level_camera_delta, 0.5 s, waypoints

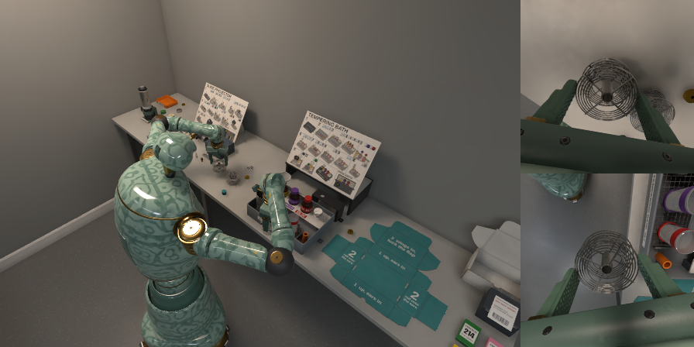R 47 976 830, 0 100 0, 49 0 87, 76. L -232 1121 1391, 0 100 0, 98 0 -21, 78. Base. Camera 2008, 0 65 76, 100 0 0

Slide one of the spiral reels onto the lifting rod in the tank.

R500500500500500500494 L566434416500501500491 B500500500
